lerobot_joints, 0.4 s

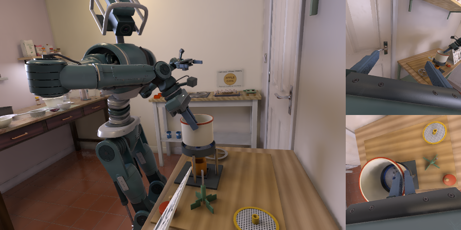R joints 14 89 -21 136 -117 65 61, 391 -323 235, 49 5 -87, -12 -98 -13, 7. L joints -25 42 59 124 123 -66 129, 348 367 415, 72 -70 -7, -70 -71 -12, 110. Torso joints 473. Base. Camera 450 -964 454, -19 94 -27, 98 17 -9
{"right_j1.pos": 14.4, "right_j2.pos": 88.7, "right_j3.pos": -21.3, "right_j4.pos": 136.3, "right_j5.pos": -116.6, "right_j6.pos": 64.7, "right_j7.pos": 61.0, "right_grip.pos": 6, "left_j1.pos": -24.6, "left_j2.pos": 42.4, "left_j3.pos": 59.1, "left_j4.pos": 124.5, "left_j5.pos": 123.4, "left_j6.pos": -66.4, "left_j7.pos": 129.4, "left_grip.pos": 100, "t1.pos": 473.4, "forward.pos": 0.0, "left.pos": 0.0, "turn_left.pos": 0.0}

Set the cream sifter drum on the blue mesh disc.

{"right_j1.pos": 12.4, "right_j2.pos": 87.1, "right_j3.pos": -23.1, "right_j4.pos": 135.8, "right_j5.pos": -120.6, "right_j6.pos": 63.1, "right_j7.pos": 61.9, "right_grip.pos": 0, "left_j1.pos": -24.6, "left_j2.pos": 42.4, "left_j3.pos": 59.1, "left_j4.pos": 124.4, "left_j5.pos": 123.4, "left_j6.pos": -66.4, "left_j7.pos": 129.4, "left_grip.pos": 100, "t1.pos": 473.5, "forward.pos": 0.0, "left.pos": -0.2, "turn_left.pos": 0.0}
